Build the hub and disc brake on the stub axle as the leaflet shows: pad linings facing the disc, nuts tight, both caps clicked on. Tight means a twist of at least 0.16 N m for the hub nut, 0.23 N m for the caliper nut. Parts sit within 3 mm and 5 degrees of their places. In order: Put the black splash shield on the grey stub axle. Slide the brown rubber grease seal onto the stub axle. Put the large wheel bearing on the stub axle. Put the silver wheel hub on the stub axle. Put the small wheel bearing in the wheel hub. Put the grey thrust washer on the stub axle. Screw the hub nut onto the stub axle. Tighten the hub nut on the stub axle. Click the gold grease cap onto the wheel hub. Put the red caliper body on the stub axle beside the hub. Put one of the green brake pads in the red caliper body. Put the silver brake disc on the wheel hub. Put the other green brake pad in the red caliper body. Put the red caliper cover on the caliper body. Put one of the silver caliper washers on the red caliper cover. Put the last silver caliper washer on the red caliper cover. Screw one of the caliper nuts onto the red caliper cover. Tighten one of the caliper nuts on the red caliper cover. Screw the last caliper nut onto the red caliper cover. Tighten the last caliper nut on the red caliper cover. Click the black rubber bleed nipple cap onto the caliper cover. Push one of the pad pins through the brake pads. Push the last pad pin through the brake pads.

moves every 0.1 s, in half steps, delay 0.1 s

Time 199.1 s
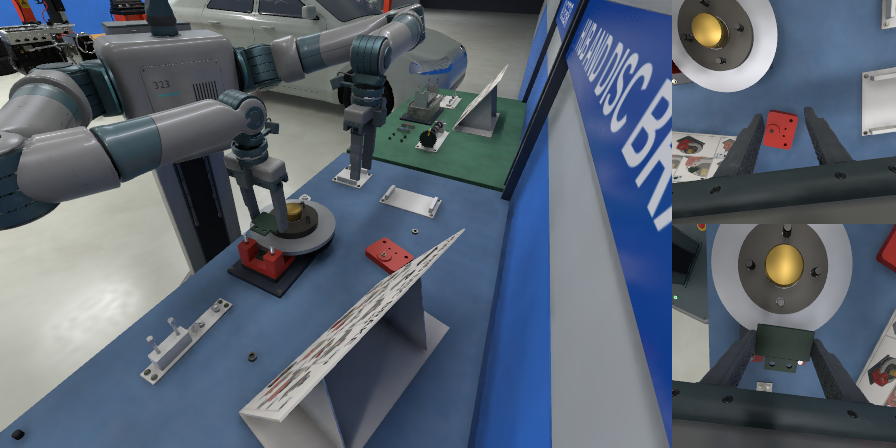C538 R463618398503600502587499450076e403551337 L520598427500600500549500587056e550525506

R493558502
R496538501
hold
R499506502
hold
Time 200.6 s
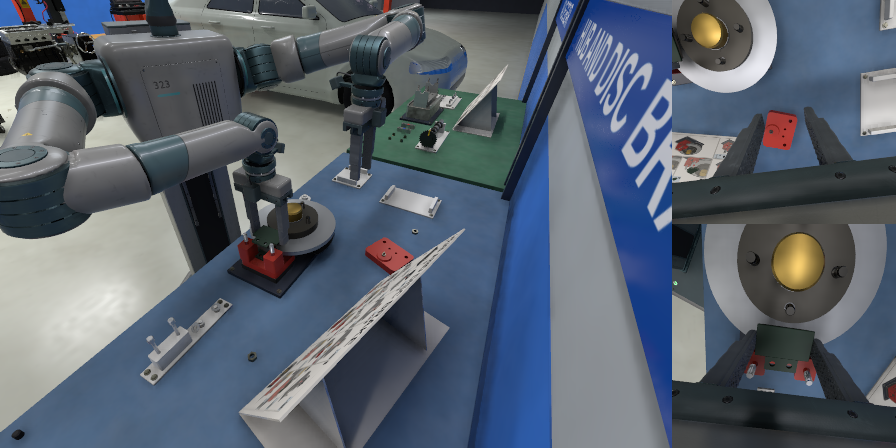C538 R463628398500600500588500452076e404556337 L519598427500600500549500587056e550524506

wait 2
R496500499500498500500
R496504499
R496508499
R498510499
R497512501
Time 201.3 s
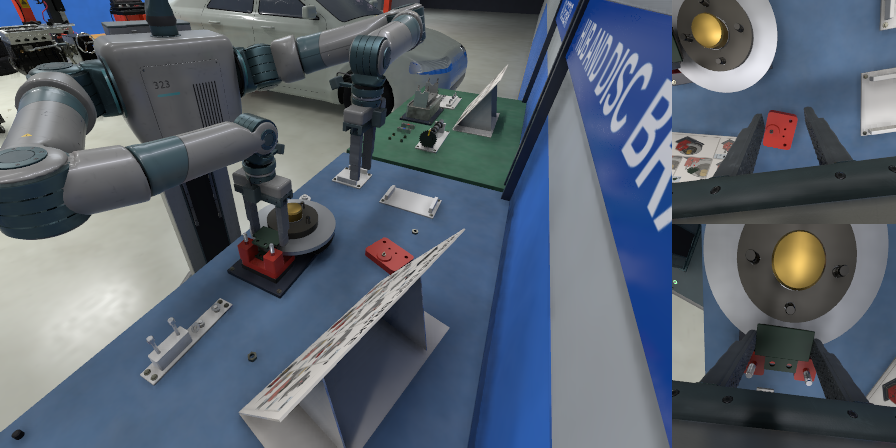C538 R463629398500600500588500453076e404557337 L519598427500600500549500587056e550524506

R497512501
R497514501
R497510501
hold
hold
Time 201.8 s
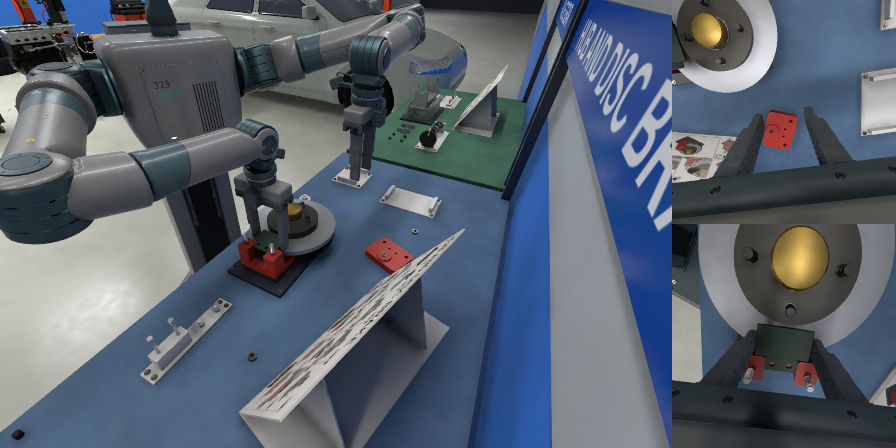C538 R463632398500600500588500452076e404559337 L519598427500600500549500587056e550524506

hold
hold
hold
R496502501
hold
hold
R497498501
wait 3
R498498499500500500514
hold
hold
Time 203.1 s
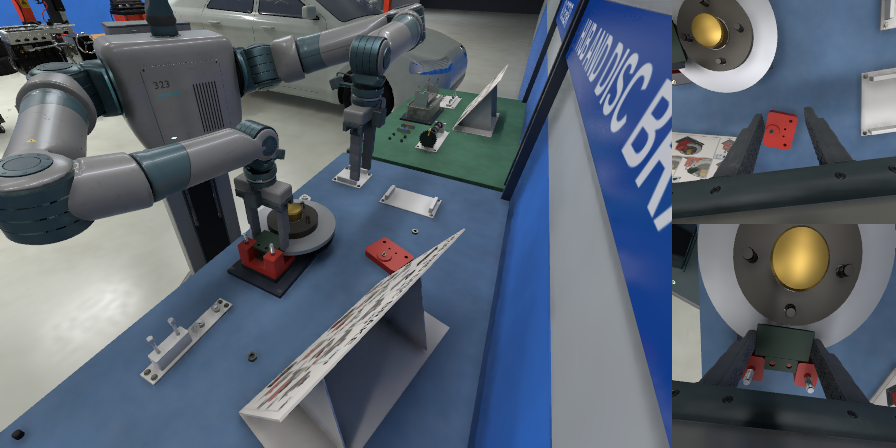C538 R463632398500600500588500452090e404559337 L519598427500600500549500587056e550524506

hold
hold
R496482501 L507508492500492500500
R496460501 L517522480500480500500
R487432494 L532542466500460500500
R473414485 L543556455500442500540
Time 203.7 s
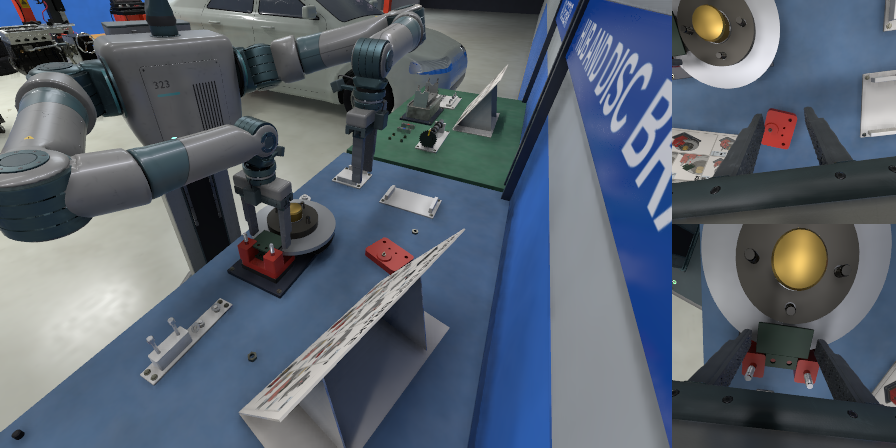C538 R462627398500600500588500452090e404556337 L522600424500600500542500591056e550526504

R442418463 L552566447500424500540
R411436443 L555570444500414500540e503528449
R387458427 L555572444499408497539e502524448
R372472420 L553574445499406497500
R369478417 L550576448499406497500
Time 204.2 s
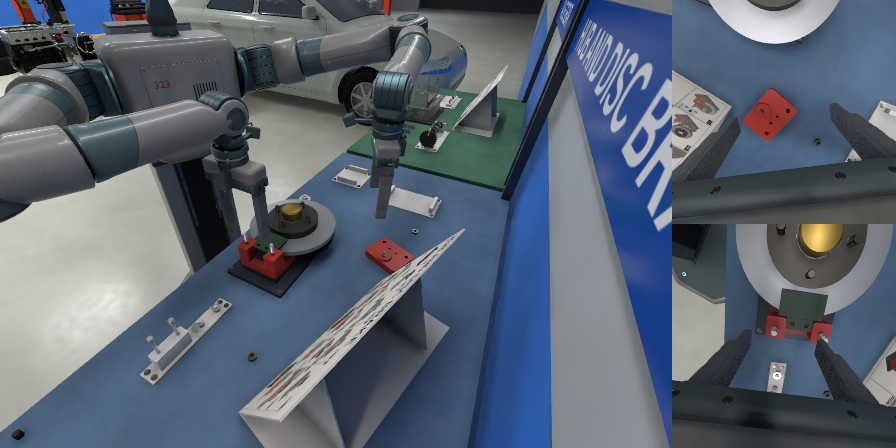C538 R447615388501600500588500452090e385548329 L532614414499600500487499599128e551531495

R367482416e333492464 L548580452499410497500
R369484417e324494472 L542580461499422497500
R367486416e322494486 L531576468499438497500
R370486420e323496497 L521562481499456497500
R376486421 L509548490500474500500
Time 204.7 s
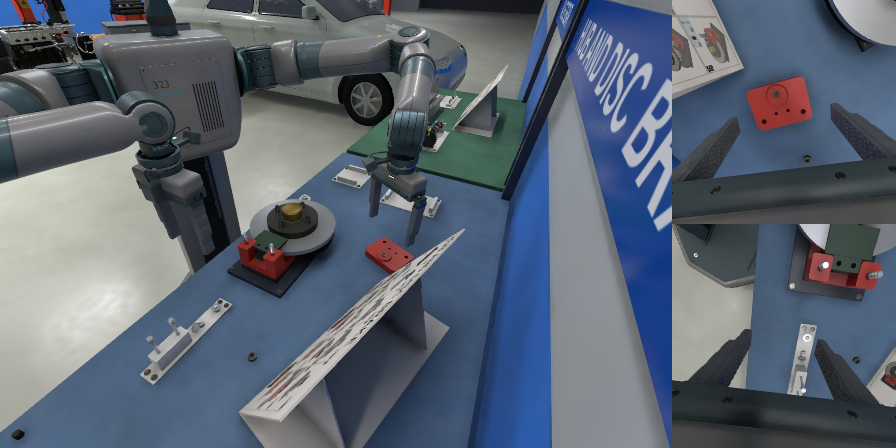C538 R421612371501600500588499452090e350547324 L540630406500600500440500580128e551538487

R387488431 L503530497
R403488440 L500516500
R425492453 L500506500498498499500
R444492466
R465496479
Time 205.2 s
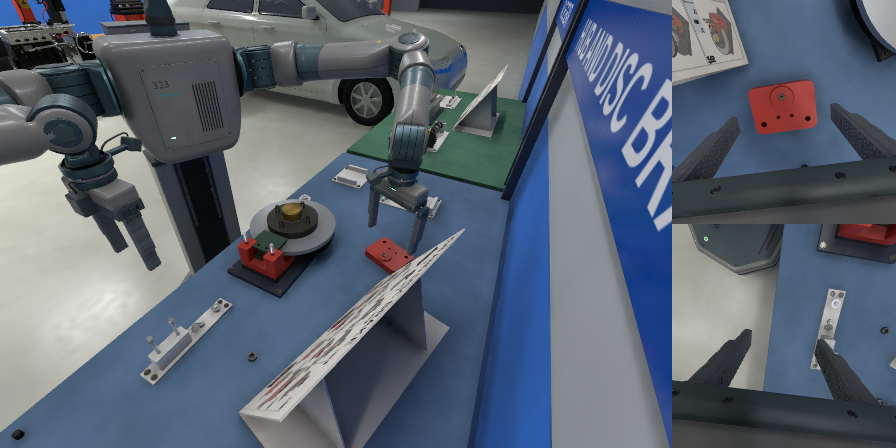C538 R403611360501600501588500452090e324548328 L541634405500600500435500576128e551540486

hold
hold
hold
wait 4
R501498503 L501498504
hold
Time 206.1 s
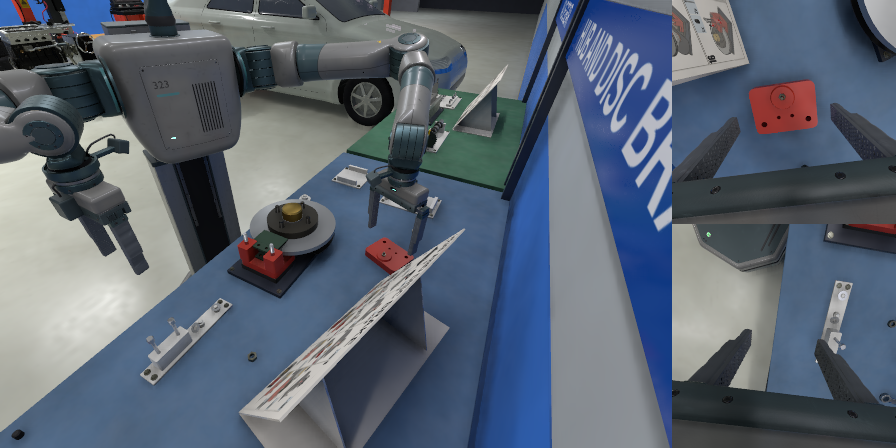C538 R401610358500600500588500452090e321548329 L541634405500600500435500576128e551540486

hold
hold
hold
L499514502
L501532503
L501556503
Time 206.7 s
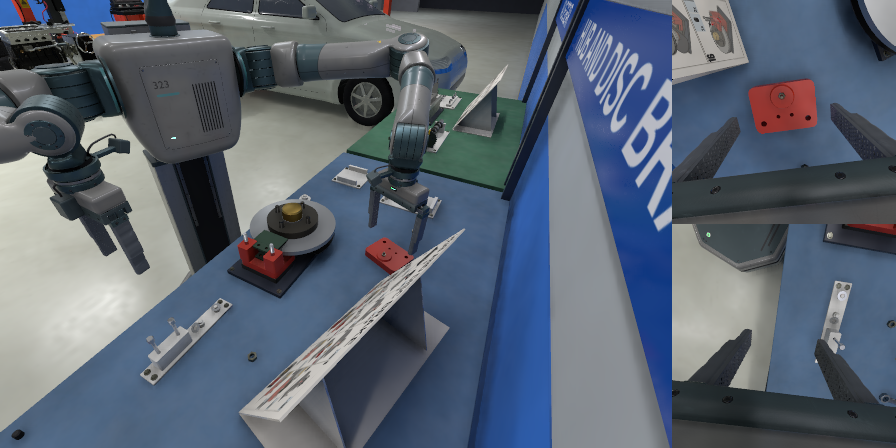C538 R401610359500600500588500452090e322548329 L541635405500600500435500576128e551541486

L501570503
R499498502 L499570502
L497564501
L497548501
L497534501
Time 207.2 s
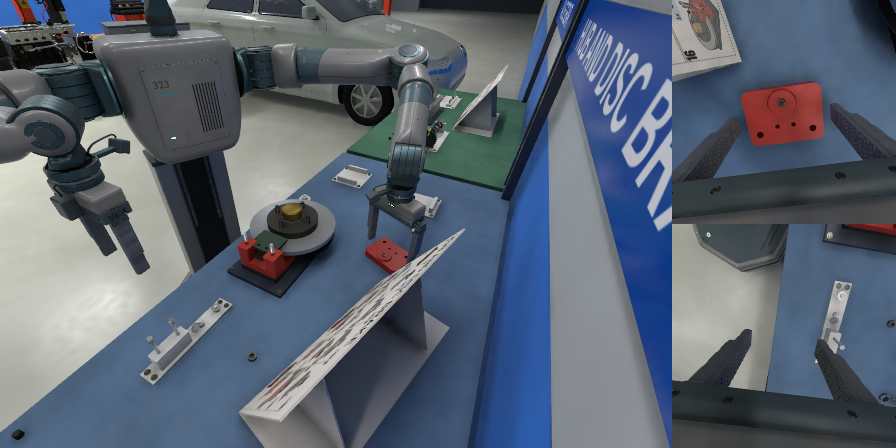C538 R401610359500600500588500452090e322548329 L541647405500600500435500576128e551548484

L499520502
hold
hold
hold
L499498502500502500460
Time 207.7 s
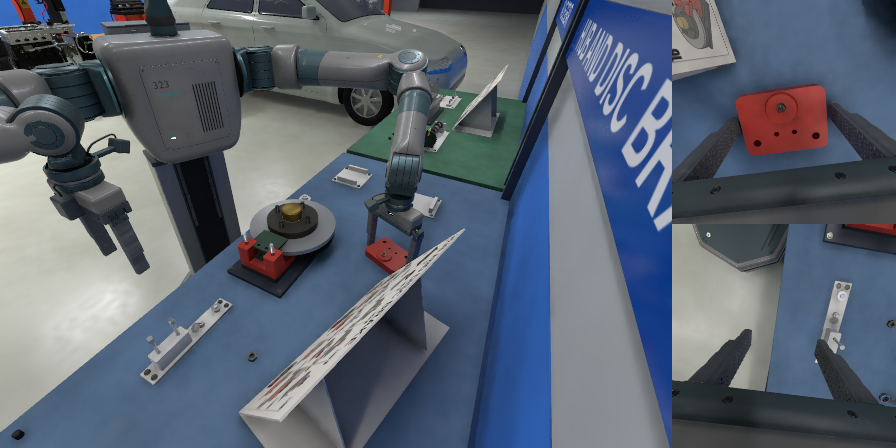C538 R401610359500600500588500452090e322548329 L541651405500600500435500576128e551550483

L497498501500502500460
L498498499500500500460
L497498501500500500490e497492489
L500498500500500500490e497492489
L499498502500500500490e498496493
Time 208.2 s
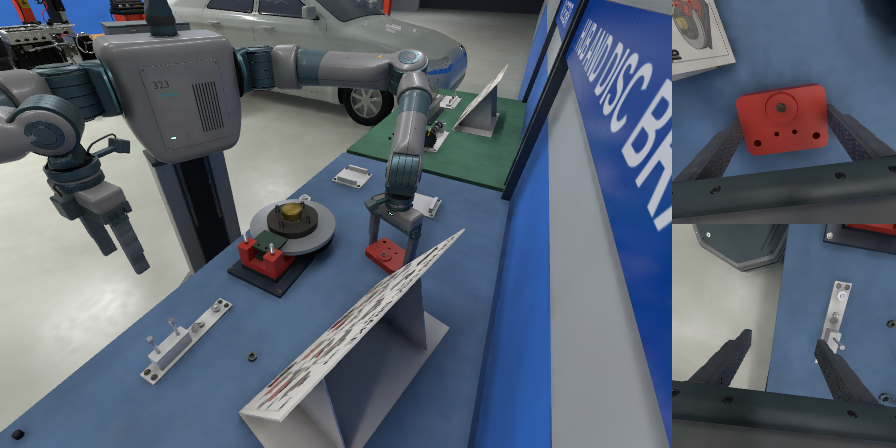C538 R401610359500600500588500452090e322548329 L541651405500600500436500577112e551549483

hold
hold
hold
hold
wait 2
L496476501500510500500
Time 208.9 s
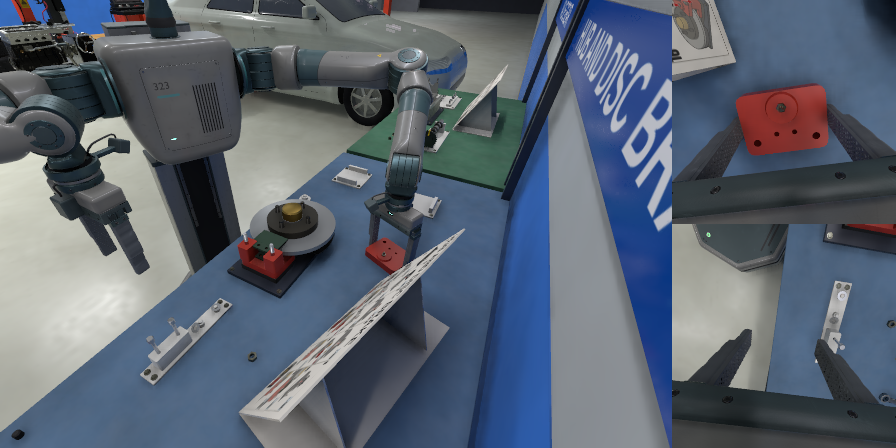C538 R401610359500600500588500452090e322548329 L541651405500600500436500577112e551549483

L490450499500522500500
L472420495500544500500
L450400493500564500500
L423398491500584500500
L407406488500596500500
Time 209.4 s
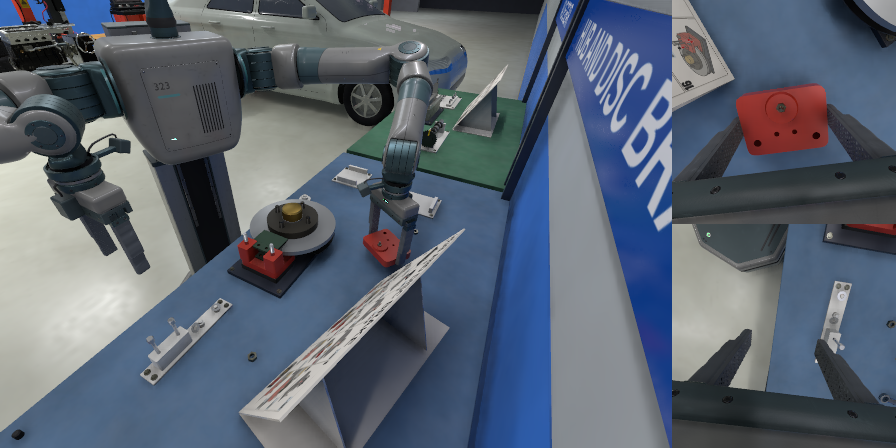C538 R401610359500600500588500452090e322548329 L535638405500600500461500592112e551542484

L397422487500602500500e487458467
R499498502 L395436486500604500500e485462460
L395446486500604500500e485468455
L397452487500604500500e482472450
L397456489500606500500
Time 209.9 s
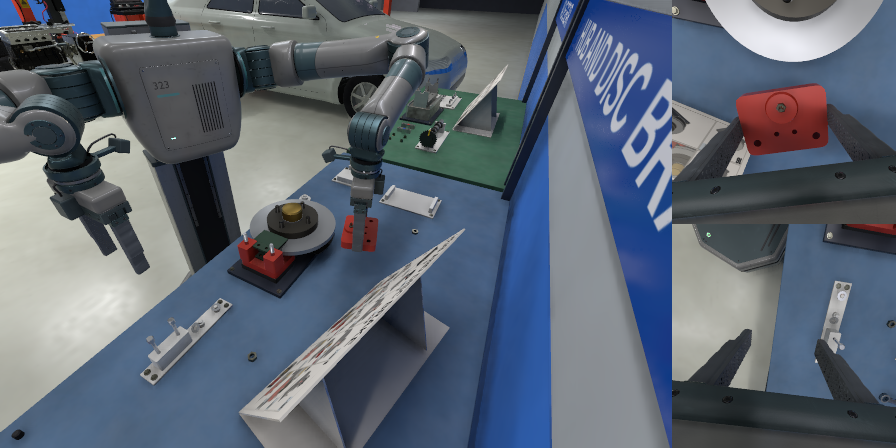C538 R401610359500600500588500452090e322548329 L515626402500600500530500595112e548535477

L399458489500606500500
L397460489500606500500
L397462487499604502500
L395462486499604502500e470480436
L395462486499604502500
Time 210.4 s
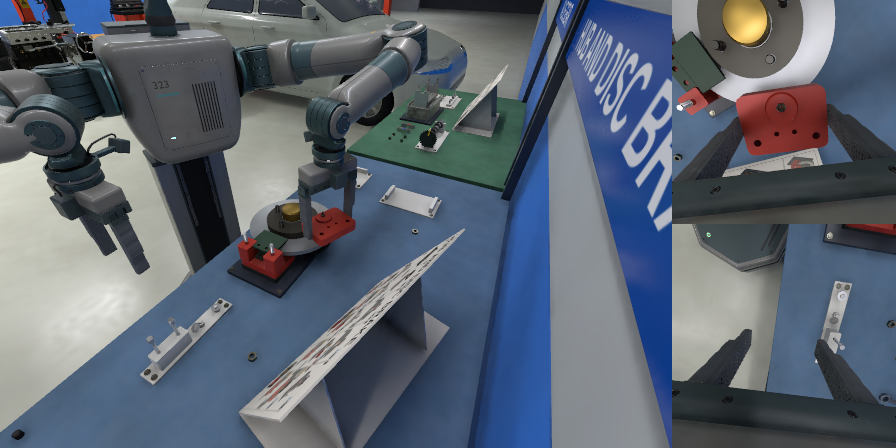C538 R401610359500600500588500452090e322548329 L495619399500600500586500552112e543531466

L391462487500604500500
L387462488500604500500
L379466485500602500500
L377474485500598500500
L389492486500586500500e447500416
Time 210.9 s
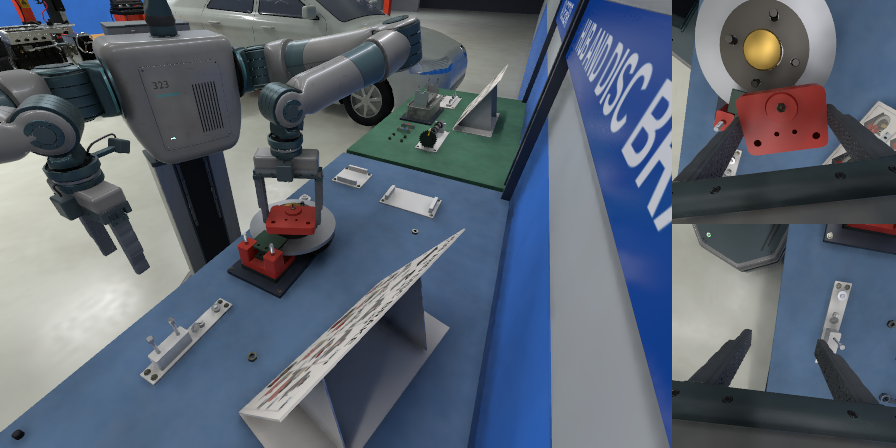C538 R401610359500600500588500452090e322548329 L473613396501600500599499484112e535528451

L407510490499568502500e453508429
L439526495499546502500
L466530500499526502500
L487524502
L495512503500506500500
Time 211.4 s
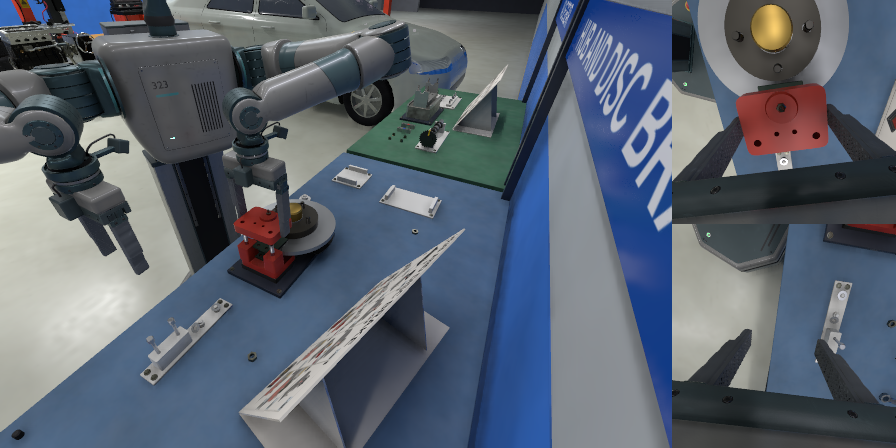C538 R401610358500600500588500452090e322548329 L461617394500600500588500453112e529530441

L499502502500502500500
L499496502
hold
hold
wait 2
L501496504
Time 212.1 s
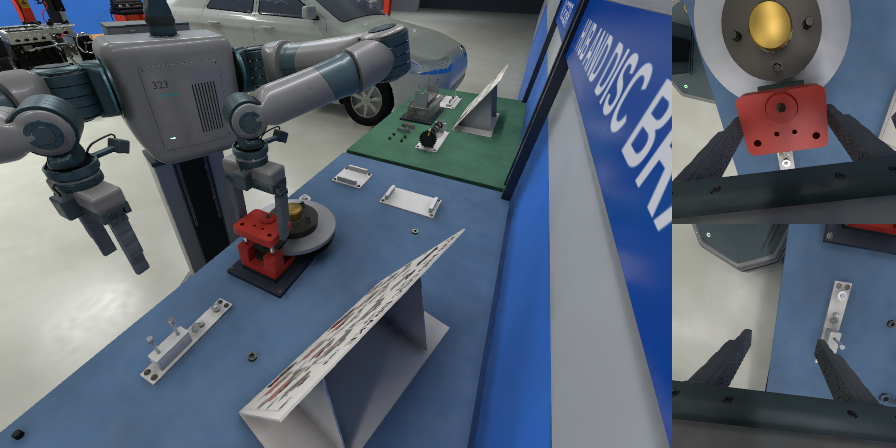C538 R401610358500600500588500452090e322548329 L461618394500600500588500452112e529531441

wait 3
L501498503
L501502503
L501506503
L501508504
L501508504
L499508504
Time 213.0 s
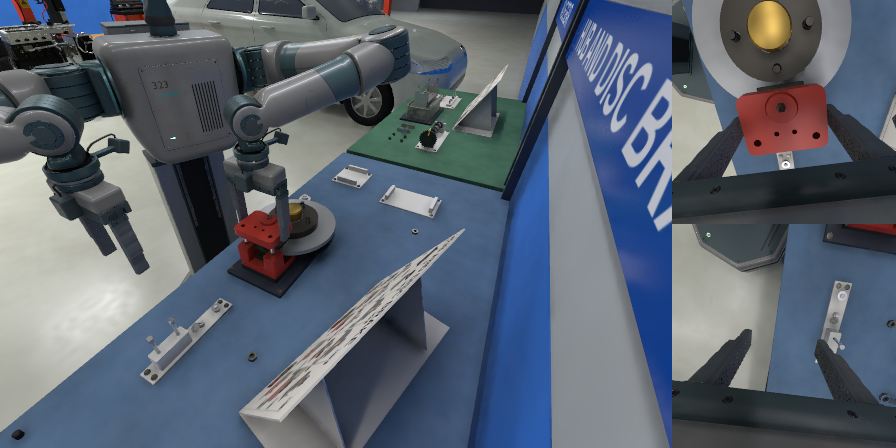C538 R401610358500600500588500452090e322548329 L461620394500600500588500452112e529532441

L499508502
L499510502
L501510503
L501510503
L501510504
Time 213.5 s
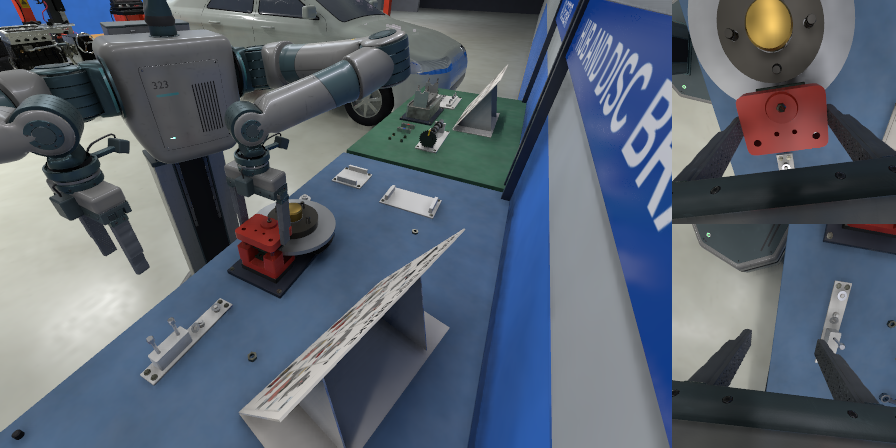C538 R401610358500600500588500452090e322548329 L461622394500600500588500452112e529534440

L501510504
L499510504
L499510502
L499510502
L499510502
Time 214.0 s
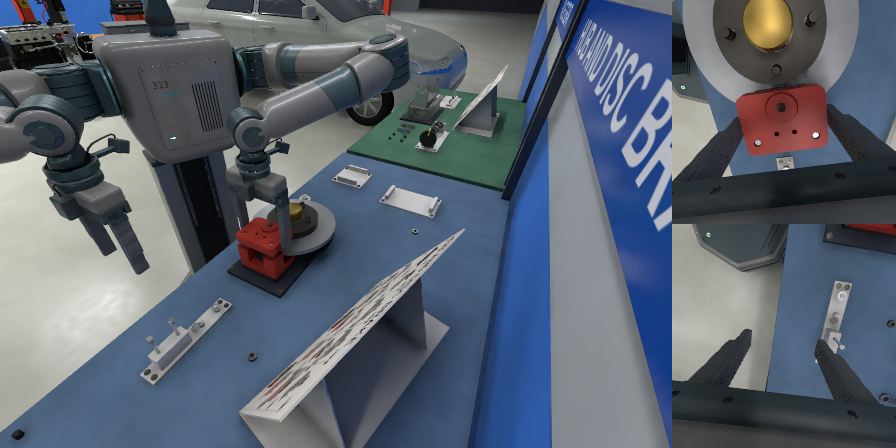C538 R401610358500600500588500452090e322548329 L461625394500600500588500452112e529536440

L499508502
L499508504
L501508504
L501508504
hold
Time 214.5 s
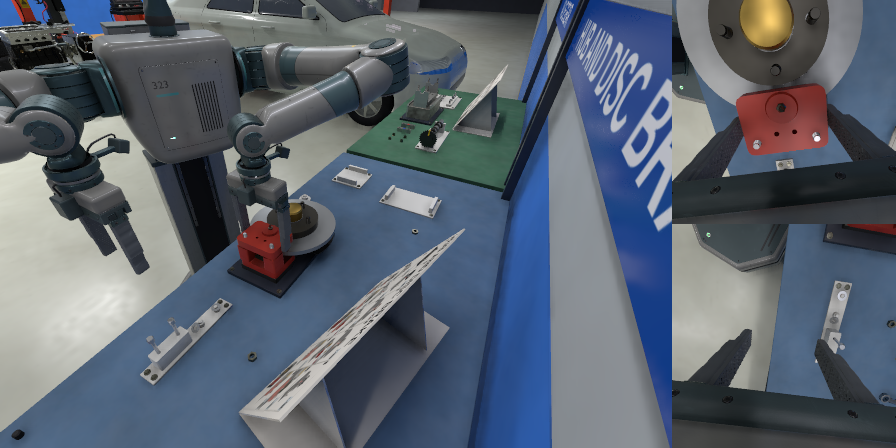C538 R401610358500600500588500452090e322548329 L461628394500600500588500452112e529538439

hold
L499498502
hold
hold
L501496503
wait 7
L499498502500500500514
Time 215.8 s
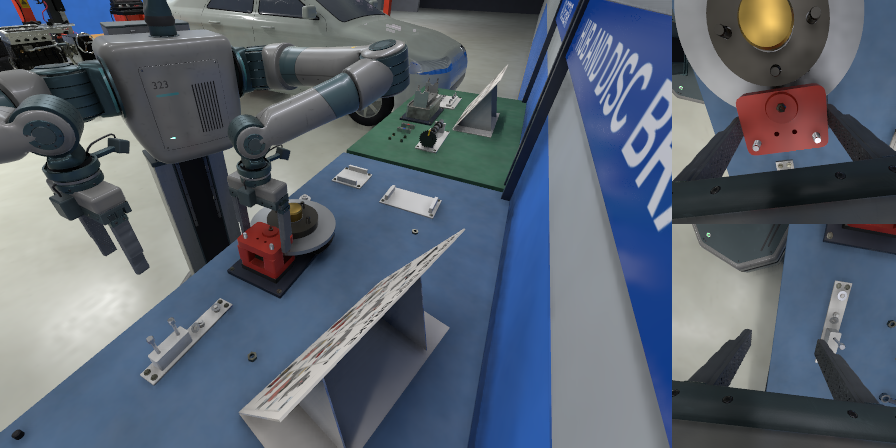C538 R401610358500600500588500452090e322548329 L461628394500600500588500452112e529538439

hold
hold
hold
R503502503 L501494504
R520512504 L499476504
R541524504 L505454506
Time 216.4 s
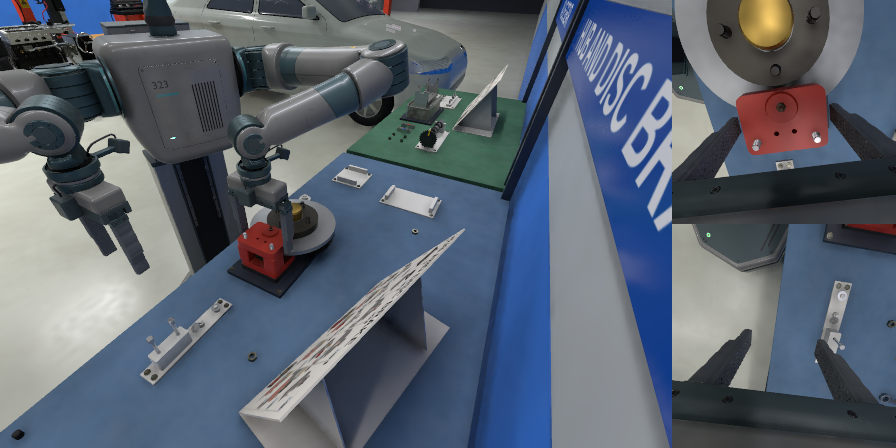C538 R401611358500600500588500452090e323548329 L461628394500600500588500452126e529538439

R565540506 L519432512
R586556506500500500460 L545422524
R603568507500500500460 L579432542
R612576510500500500460 L606448556e563474612
R610578509498500499480 L626466567e570488631
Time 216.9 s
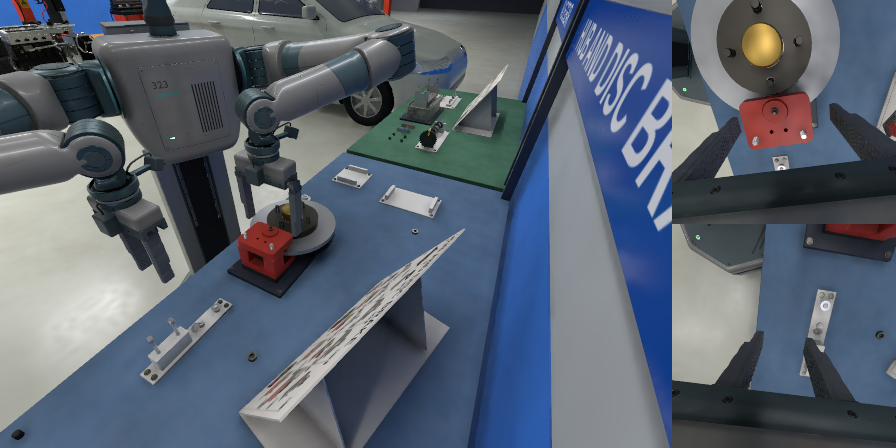C538 R417622359499600501588501452049e340554325 L470615399500600500588500452126e536530451

R605576508 L633474569e566496638
R588570507 L630480568e559506638
R570562505 L622484565e547506630
R547550504 L610486557
R524540503 L591488550
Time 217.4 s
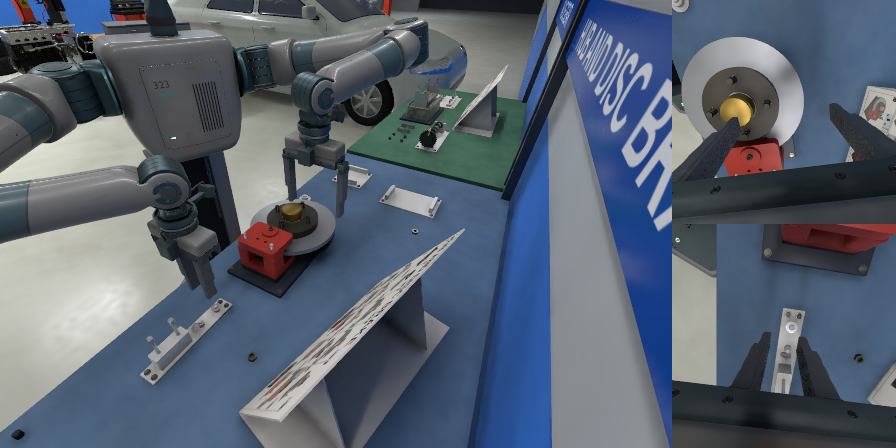C538 R434635360499600500588501452037e358563325 L496611411500600500588500452126e547530477

R510524501 L570490537
L550492526
R500504500 L529494515
hold
L503498505
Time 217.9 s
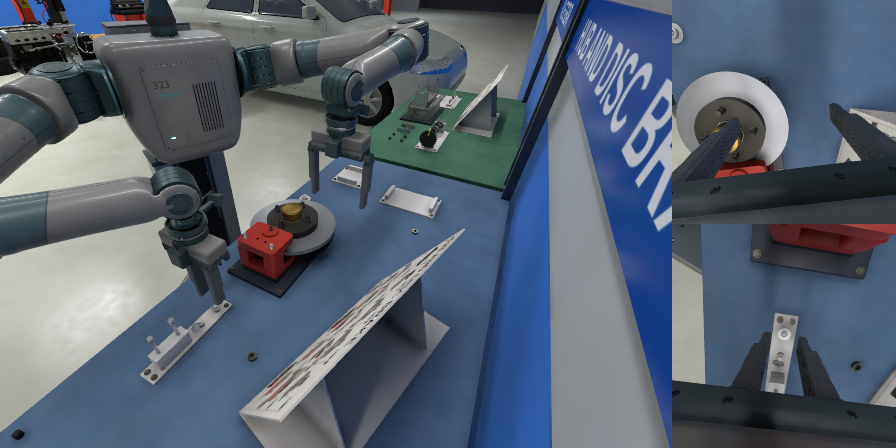C538 R436639360500600500588500452037e359565325 L506610416500600500588500452126e550531488

hold
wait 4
L496498499
hold
hold
hold
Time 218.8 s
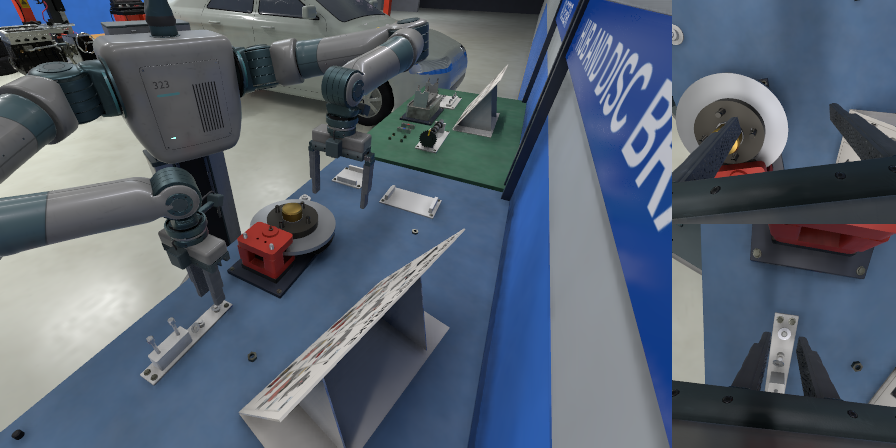C538 R436639360500600500588500452037e359565325 L506610416500600500588500452126e550531488

hold
R499514502
R499528502
R499542502e503522503
R499544502e501522503
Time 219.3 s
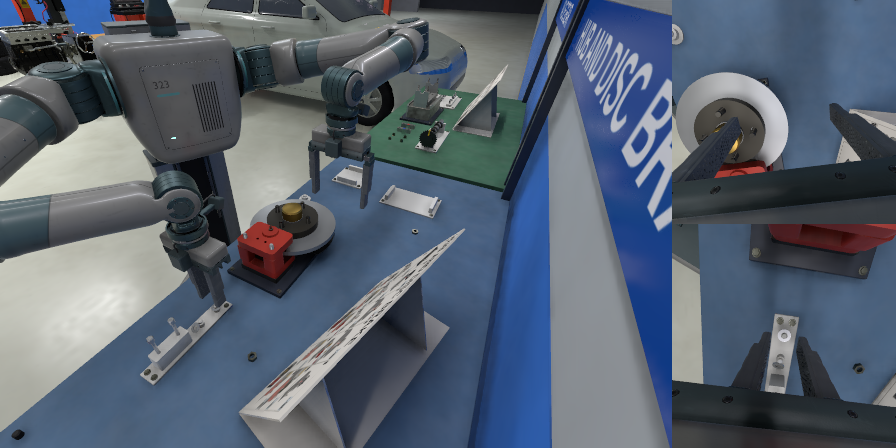C538 R436642360500600500588500452037e359567325 L506610416500600500588500452126e550531488

R497540501e501518503
R497532501
hold
hold
hold
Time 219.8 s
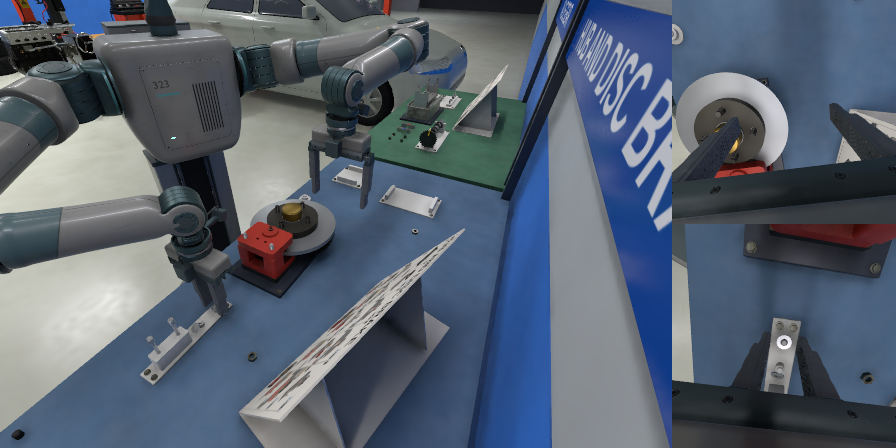C538 R436648360500600500588500452037e359569326 L506610416500600500588500452126e550531488

hold
R499500502500502500463
hold
hold
R497498501
hold
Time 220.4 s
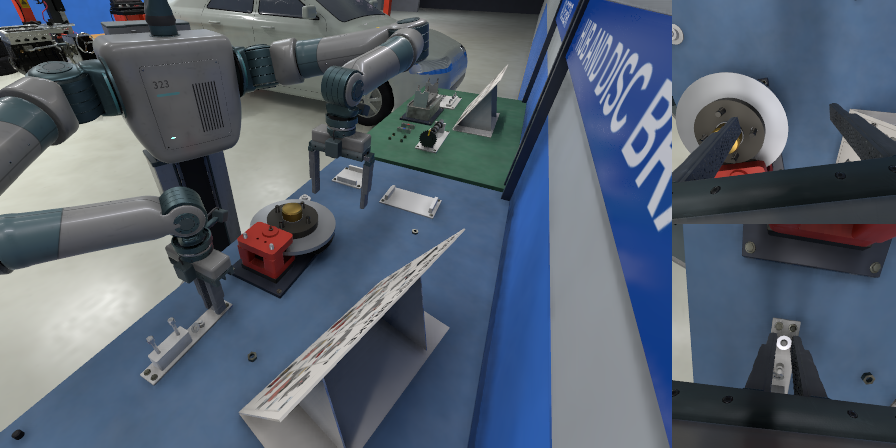C538 R436648360500600500588500452020e359569326 L506610416500600500588500452126e550531488

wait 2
R499478502500498500500
R501454504500494500500
R504426514500490500500
R508406528500484500500
R517398552500476500500
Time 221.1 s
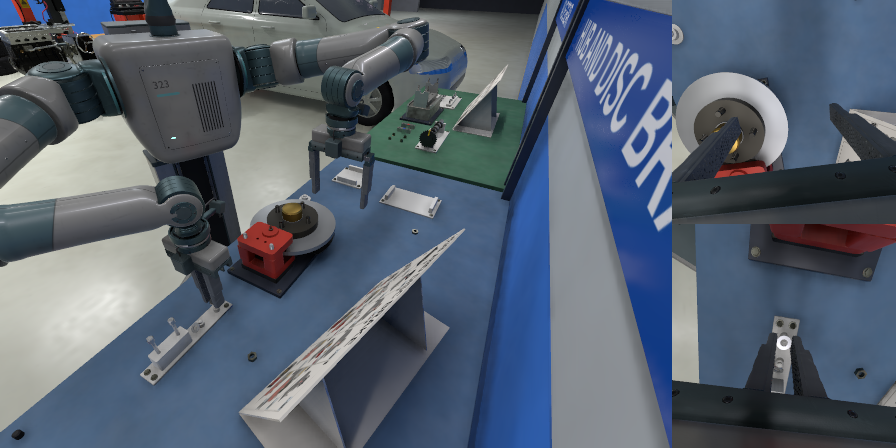C538 R437640361500600500589500455020e360565325 L506610416500600500588500452126e550531488

R525396573500470500500
R533406594502466501500
R535420608502464501500e600450517
R538434613502466501500
R537446610500468500500
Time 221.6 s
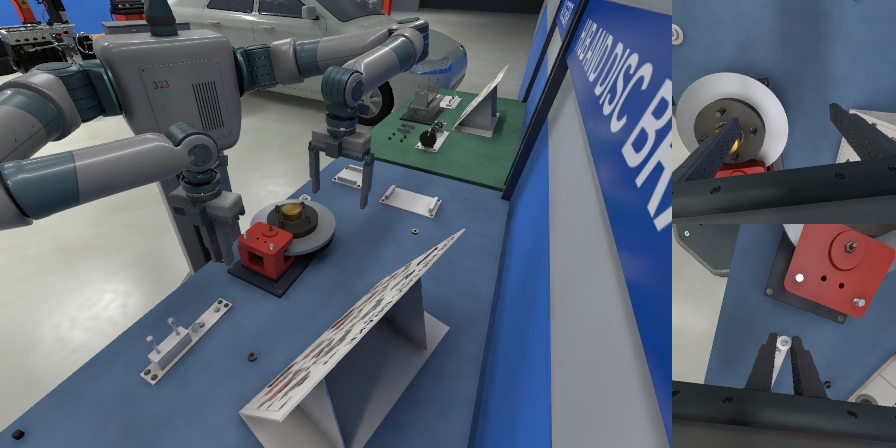C538 R443622378500600500597500476020e376554327 L506610416500600500588500452126e550531488

R534462599500474500500
R528478584500480500500
R518498558
R508512534
R502516515
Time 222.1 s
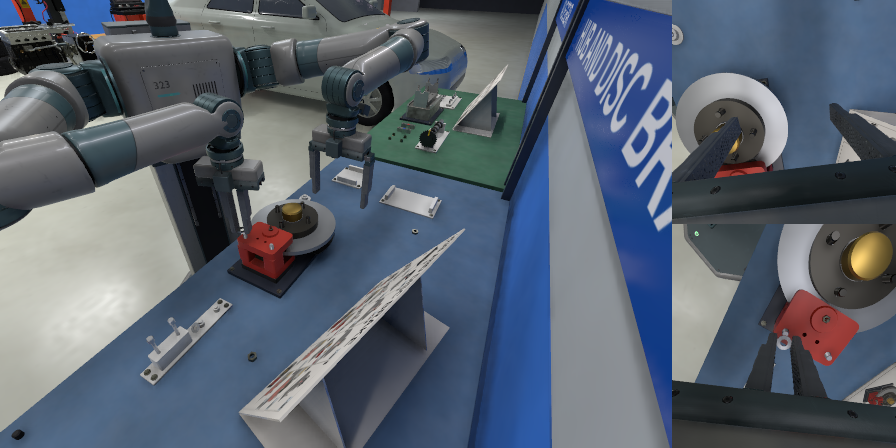C538 R449618393500600500599500488020e391552331 L506610416500600500588500452126e550531488

R498510506503498499500
hold
hold
R497498501500500500500
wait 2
R498502499
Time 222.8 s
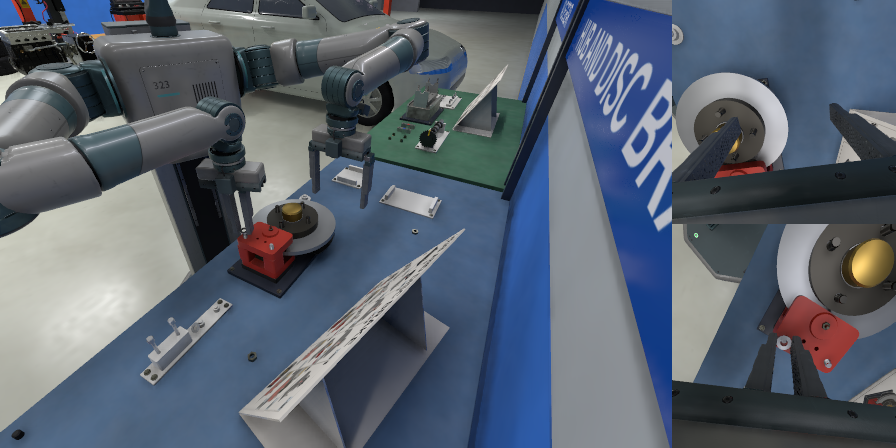C538 R449620394500600501599500489020e391553331 L506610416500600500588500452126e550531488

R498504499
R500508500
R497510501
R497512501
R497512501
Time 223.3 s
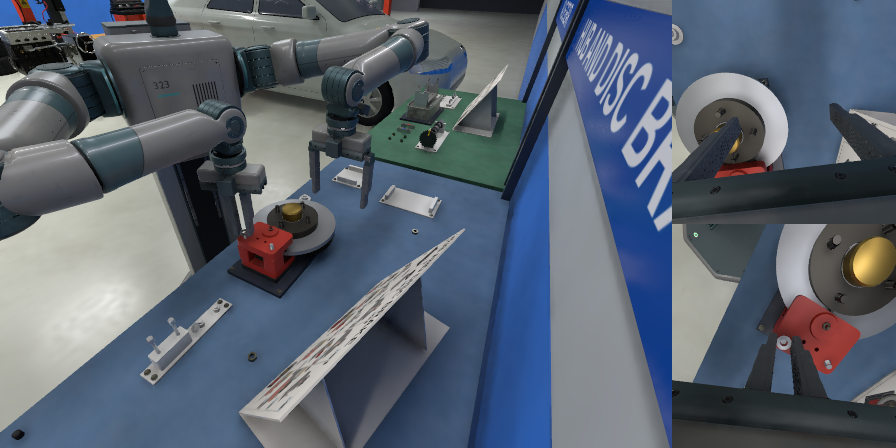C538 R449621394500600501599500489020e391554331 L506610416500600500588500452126e550531488

R497512501
R497512501
R497512501
R497512501
hold
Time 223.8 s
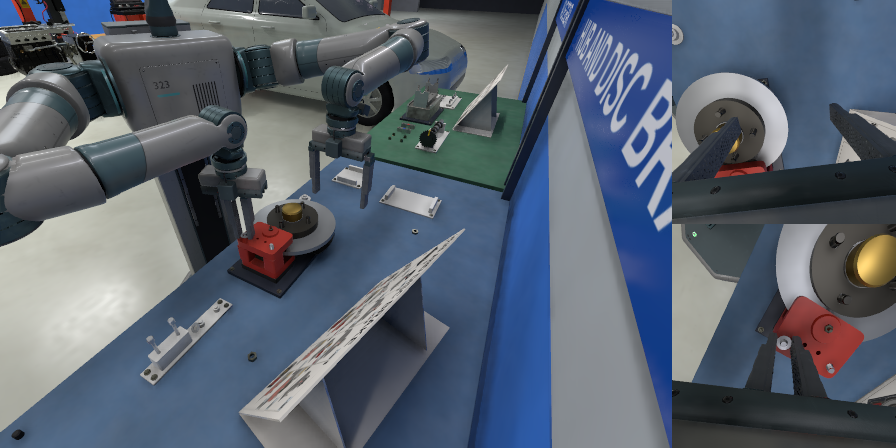C538 R449624394500600501599500489020e391556332 L506610416500600500588500452126e550531488

hold
hold
R498502499500500500514
R498502499500500500511
R498498499 L499498502
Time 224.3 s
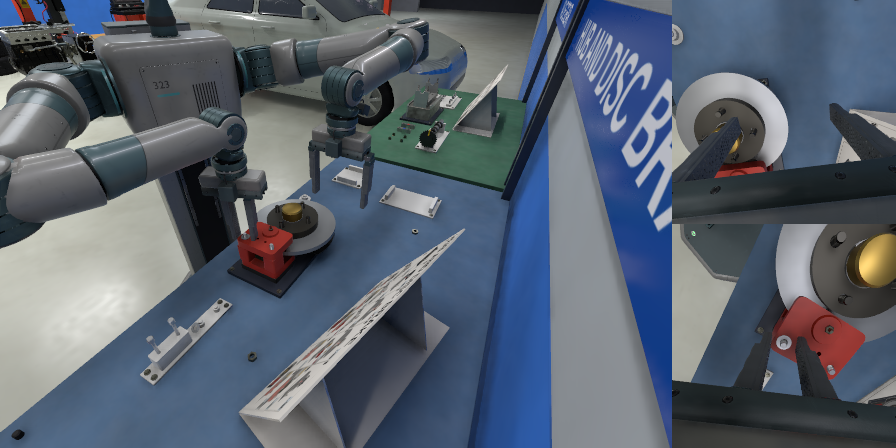C538 R449624394500600501599500489032e391556332 L506610416500600500588500452126e550531488

R496482499500502500500 L510498509
R495462494500506500500 L524498522
R487444475500514500500 L539498535
R478440451500524500506 L551498545
R466464422500534500500 L553498546e508508568
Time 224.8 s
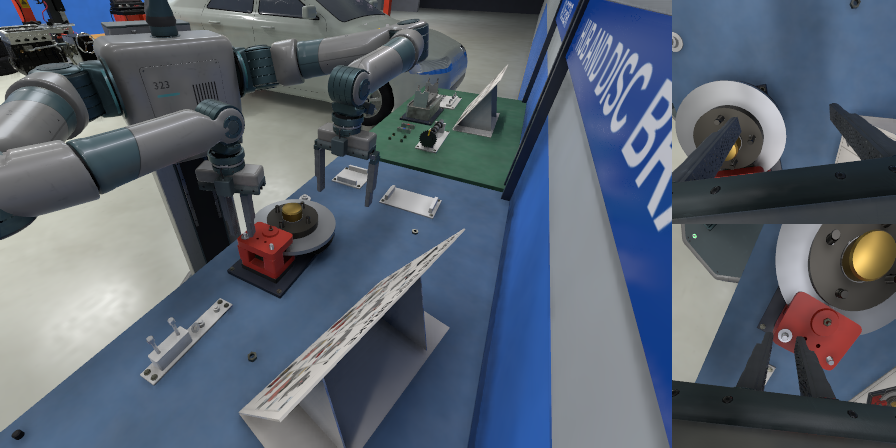C538 R448618391500600500599500483031e388552330 L511610420500600500588500452126e551533495

R456496400500540500500 L548498542
R453526389500544500500 L538498533
R453544389500546500500e390522476 L528498524
R454554393500546500500e398528483 L516498516e501504517
R455558396498546499500 L508498509
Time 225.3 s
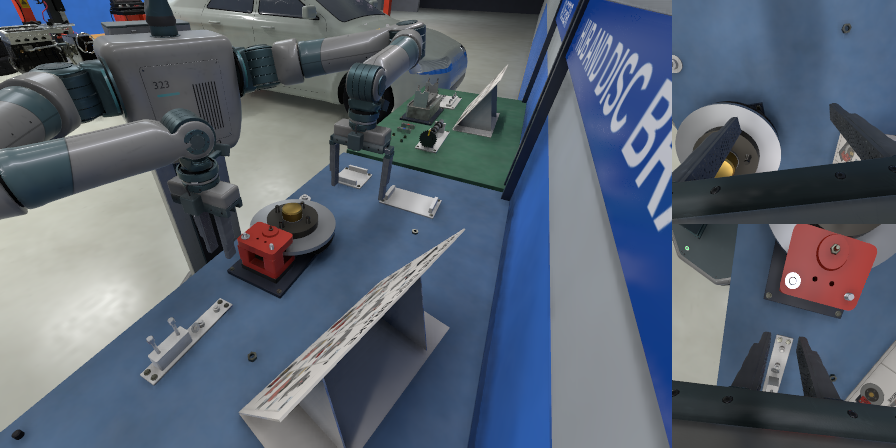C538 R439622371500600501590500456037e367554325 L519610426500600500588500452126e552534505

R456560400498544499500
R458562405498540499500
R464560420498534499500
R472556435500526500500
R480548456498516499500
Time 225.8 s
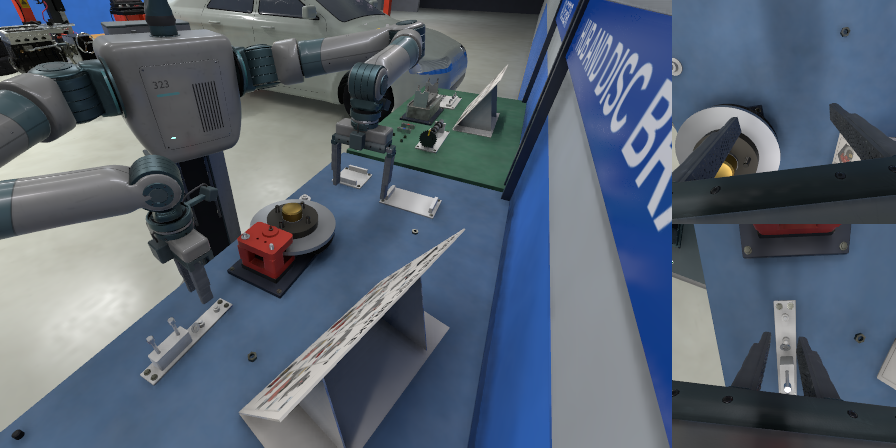C538 R432633353500600501575500434037e352561324 L519610427500600500588500452126e552534505

R489538476500510500500
R495524490
hold
R497504501
hold
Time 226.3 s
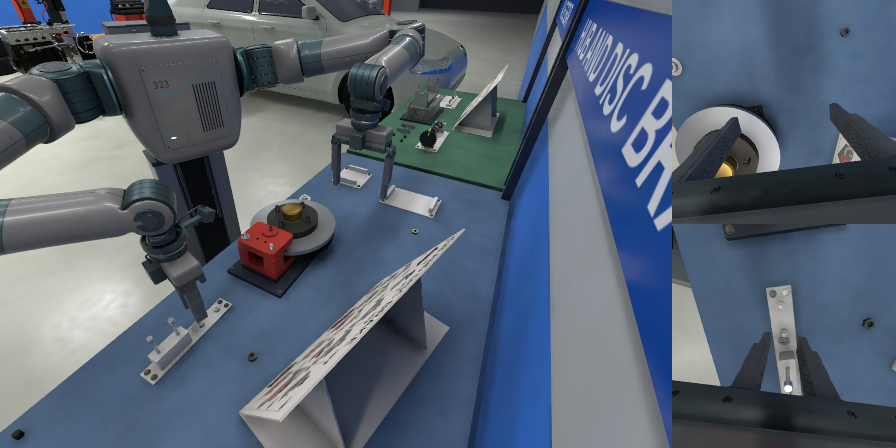C538 R431639350500600501572500431037e350564325 L519610427500600500588500452126e552534505

hold
hold
R498480499498526499500
R500460500498554499500
R500444500500580500500e503476499
R497440501500594500500e501470498
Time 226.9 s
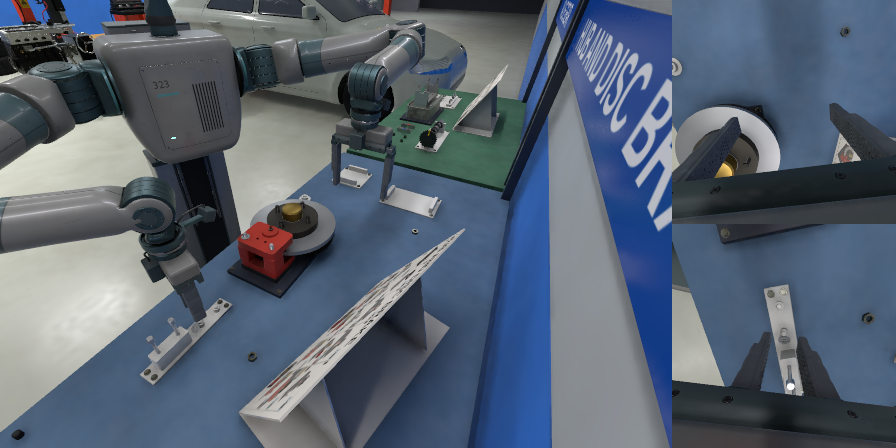C538 R431636350501600500561500420037e349562325 L519610427500600500588500452126e552534505

R497440501500600500500
R496444499499602502500
R496448499500604500500
R498450499500604500500
R496452499500604500500e503474499
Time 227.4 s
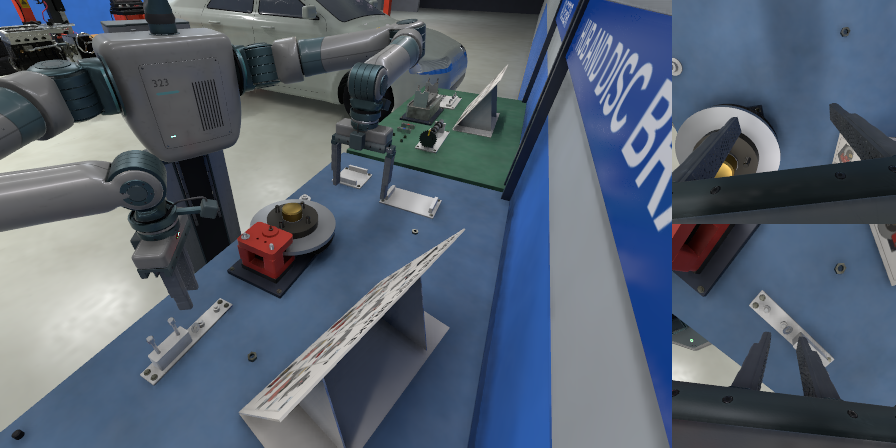C538 R430625349500600500498500400037e349557324 L519610427500600500588500452126e552533505

R496452499500604500500
R493454496500602500500
R492458491500602500500
R489478488500602500500
R487502488500604500500
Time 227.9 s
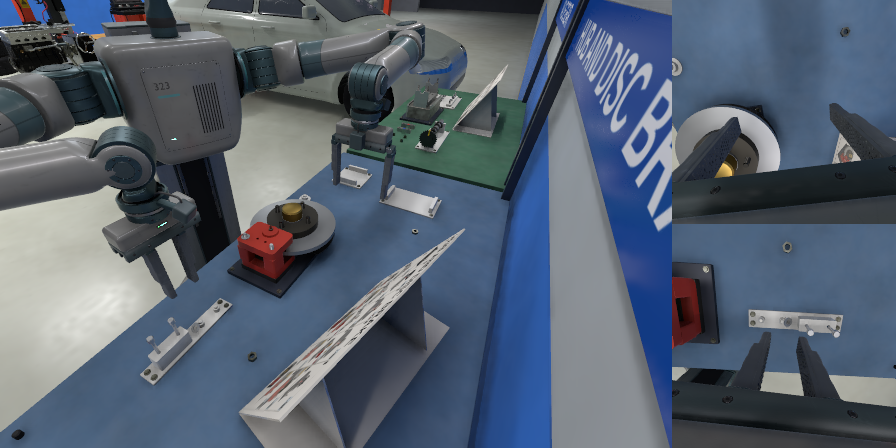C538 R430616348501600500434500425037e348552324 L519610427500600500588500452126e552534505

R488524490500604500500
R492536493500604500500e496516501
R493544496500604500500
R495546496500604500500
R496550499500604500500
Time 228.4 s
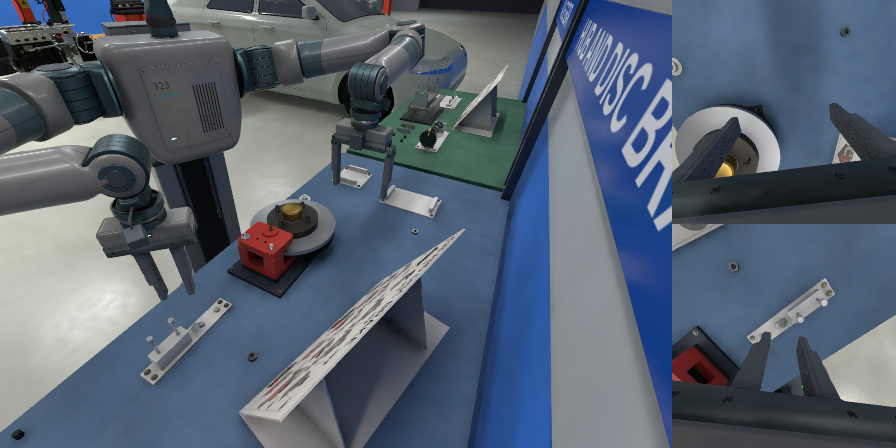C538 R428621347500600500401500486037e346556324 L519610427500600500588500452126e552534505

R498552499500602500500
R497554501500602500500
R497558501500598500500e501532503
R497554501500578500500
R497546501500554500500
